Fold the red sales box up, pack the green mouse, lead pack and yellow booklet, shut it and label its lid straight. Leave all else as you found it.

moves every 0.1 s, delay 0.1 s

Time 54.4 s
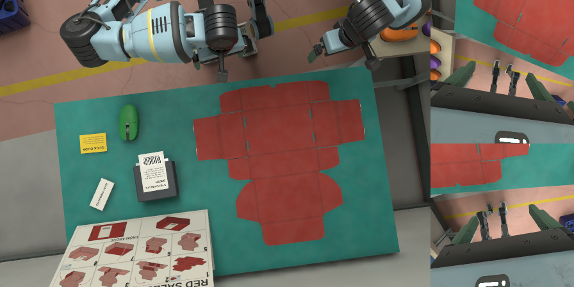C586 R504722321500600501404500472110e428684321 L581717325500600501404500472110e638681371

hold
B505502496
B517505485
B532509471
B544512461
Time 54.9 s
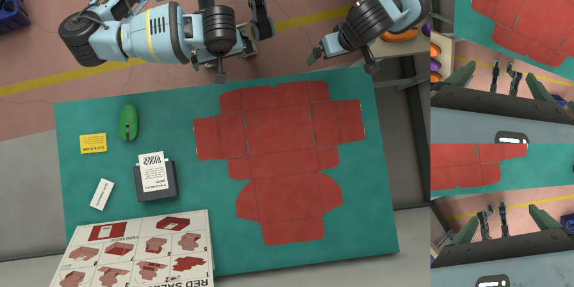C586 R502722317500600500403500476110e428684319 L580716317500600500403500476110e640681360

B547513459
B542512463
B530509473
B513504487
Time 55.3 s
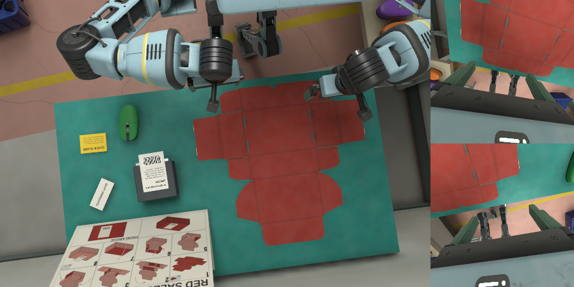C586 R500722302500600501401500487110e426684314 L577717294500600501401500486110e641681331

hold
hold
hold
hold
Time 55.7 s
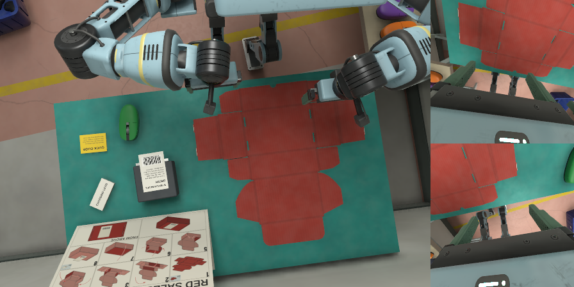C586 R500722303500600501401500487110e426684314 L576716294500600501401500487110e641681330

hold
hold
hold
hold
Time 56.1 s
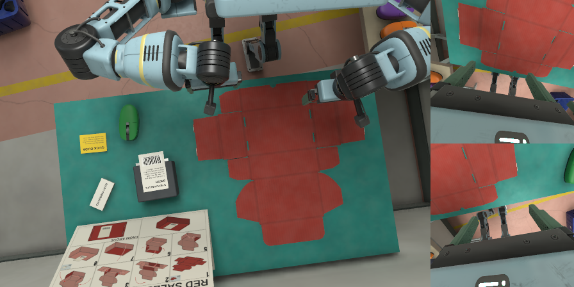C586 R500722303500600501401500487110e426684314 L576716294500600501401500487110e641681330

hold
R506505495500499500500 L499503501500497500500
R514511489500497500500 L499507503500493500495
R524520481500494500500 L499512505499488500500
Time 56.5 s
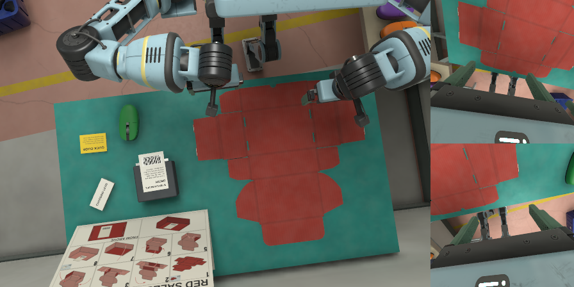C586 R503724300500600501401500485110e428685312 L576718295500600501402500482105e641681330

R532527475500492500494 L498516507499483500496
R536530472500491500500 L497518507499481500500
R536530471499491500500e534512480 L497518507499481500496
R536529471499491500500e535510483 L497518508499481501500
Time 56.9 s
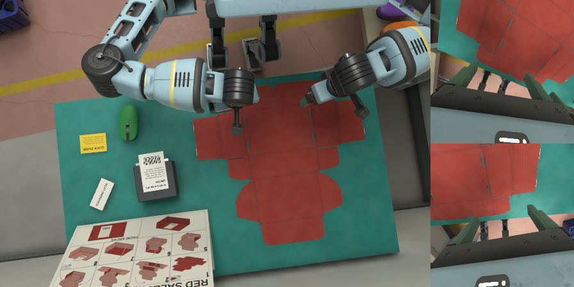C586 R517737289499600501404500473104e442690302 L575725298501600499410500456097e643682331

R536529471499492499496 L496518508499481501497e503499503
R536530471499492499500 L497518508499481500500
R536529471499491500500 L497517508499482500496
R537527470499491500500 L497518508499482501500
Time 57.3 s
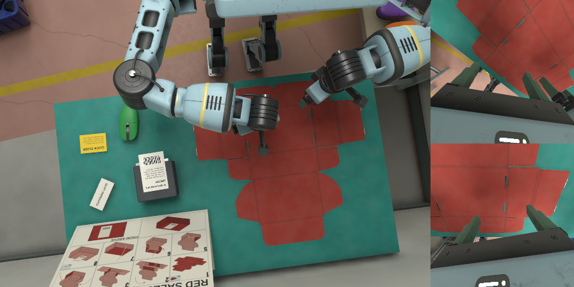C586 R533749276500600501408500461100e458697296 L574733301501600498426499433090e644682331

R537527471499491500500 L497518507499481501496
R527535478499493499500 L496518507499481501500
R515542488 L496517508499481501497e500499500
R505536494500499500500 L496518508499481501500e501498501
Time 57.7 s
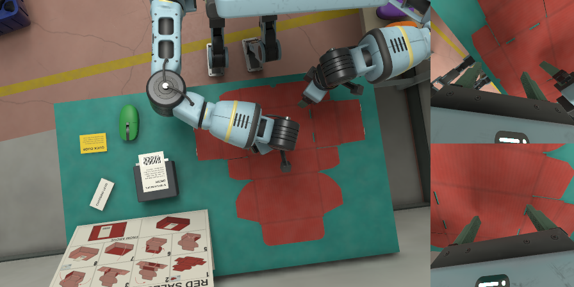C586 R544764267500600500412500452100e472706293 L572741304501600496448497414083e644683331

R502523498 L496517508499481501496
R500513499 L497516508499481501500
R500515499 L497515506499481501496
R500516499500500500500 L497513506499481502500
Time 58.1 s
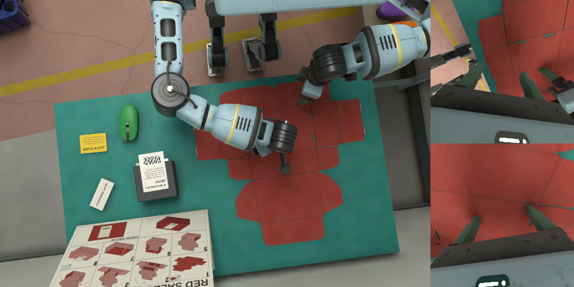C586 R545768267500600500412500452100e473708293 L571748308501600495475495403075e643683330

L497512506499482502495
L498513506500482501500e497497499
L497517505500482501500
L498529504499486501500
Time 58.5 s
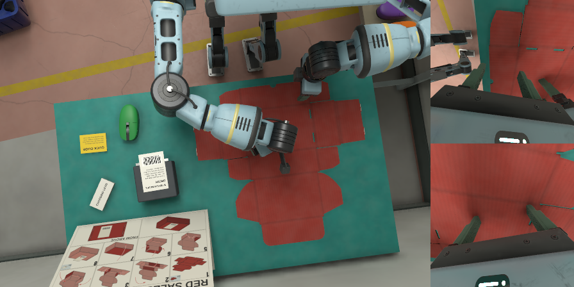C586 R545768267500600500412500452100e472708293 L569754311501600494503494400070e642683329

L499540502500490501500
L499534501500495501500
L500520499e497508495
L501509498e499501499
